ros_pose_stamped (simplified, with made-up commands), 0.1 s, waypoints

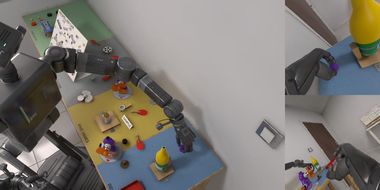R 197 -188 100, 68 73 3, 66 -63 41, 20, tips 17 22 106, 17 72 108, 6 44 74, -10 41 66, -21 39 59. L 677 220 70, 0 0 -100, -89 45 0, 20, tips 15 -29 124, 23 -64 125, 6 -65 125, -10 -42 56, -22 -42 51. Base. Camera 740 -387 1168, -27 58 -77, 91 42 0
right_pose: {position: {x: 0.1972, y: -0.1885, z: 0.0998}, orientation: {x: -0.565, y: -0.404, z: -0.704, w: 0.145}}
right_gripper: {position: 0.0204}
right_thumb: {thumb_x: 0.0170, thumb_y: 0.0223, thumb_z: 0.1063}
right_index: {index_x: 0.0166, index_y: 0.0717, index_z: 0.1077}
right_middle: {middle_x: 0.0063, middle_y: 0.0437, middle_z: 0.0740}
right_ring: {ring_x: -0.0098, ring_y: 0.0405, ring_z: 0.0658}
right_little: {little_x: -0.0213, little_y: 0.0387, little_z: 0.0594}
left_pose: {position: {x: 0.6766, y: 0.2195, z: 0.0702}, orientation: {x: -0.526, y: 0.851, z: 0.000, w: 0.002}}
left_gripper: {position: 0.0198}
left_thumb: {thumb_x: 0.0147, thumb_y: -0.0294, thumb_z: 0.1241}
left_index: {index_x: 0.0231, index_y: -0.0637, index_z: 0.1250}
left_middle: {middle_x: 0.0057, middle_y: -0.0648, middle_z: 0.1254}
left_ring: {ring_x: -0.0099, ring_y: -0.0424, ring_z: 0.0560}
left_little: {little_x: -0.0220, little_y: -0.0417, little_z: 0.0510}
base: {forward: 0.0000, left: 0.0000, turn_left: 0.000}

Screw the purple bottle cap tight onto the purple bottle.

right_pose: {position: {x: 0.1964, y: -0.1888, z: 0.0995}, orientation: {x: -0.565, y: -0.405, z: -0.704, w: 0.146}}
right_gripper: {position: 0.0205}
right_thumb: {thumb_x: 0.0169, thumb_y: 0.0206, thumb_z: 0.1070}
right_index: {index_x: 0.0167, index_y: 0.0723, index_z: 0.1079}
right_middle: {middle_x: 0.0063, middle_y: 0.0437, middle_z: 0.0732}
right_ring: {ring_x: -0.0098, ring_y: 0.0409, ring_z: 0.0651}
right_little: {little_x: -0.0209, little_y: 0.0388, little_z: 0.0593}
left_pose: {position: {x: 0.6761, y: 0.2194, z: 0.0713}, orientation: {x: -0.524, y: 0.851, z: 0.000, w: 0.001}}
left_gripper: {position: 0.0051}
left_thumb: {thumb_x: 0.0157, thumb_y: -0.0473, thumb_z: 0.1191}
left_index: {index_x: 0.0222, index_y: -0.0570, index_z: 0.1228}
left_middle: {middle_x: 0.0057, middle_y: -0.0547, middle_z: 0.1214}
left_ring: {ring_x: -0.0108, ring_y: -0.0435, ring_z: 0.0555}
left_little: {little_x: -0.0215, little_y: -0.0411, little_z: 0.0514}
base: {forward: 0.0000, left: 0.0001, turn_left: 0.000}
